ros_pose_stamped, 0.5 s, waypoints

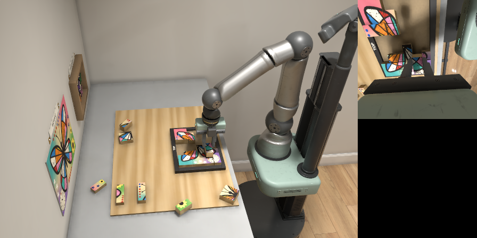R 367 112 77, 1 -1 -100, -100 1 -1, 26. Base. Camera 597 1153 1066, -8 -77 -63, -100 10 1
pose: {position: {x: 0.3671, y: 0.1125, z: 0.0769}, orientation: {x: 0.705, y: -0.710, z: 0.004, w: 0.000}}
gripper: {position: 0.0261}
base: {forward: 0.0000, left: 0.0000, turn_left: 0.000}

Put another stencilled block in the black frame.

pose: {position: {x: 0.3665, y: 0.1124, z: 0.0703}, orientation: {x: 0.711, y: -0.703, z: 0.004, w: 0.000}}
gripper: {position: 0.0202}
base: {forward: 0.0000, left: 0.0001, turn_left: 0.000}
